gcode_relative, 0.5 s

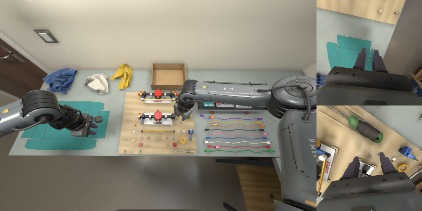R 466 -139 71, 2 -3 -100, -77 -63 0, 59. L 348 331 172, 0 0 -100, -100 1 0, 23. Base. Head 0 66. Camera 219 0 769, 41 0 -91, 0 -100 0

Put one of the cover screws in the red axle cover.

T1 G91 G1 X-0.1 Y0.6 Z-19.0 A-0.5 B-0.5 C0.4 S20.5
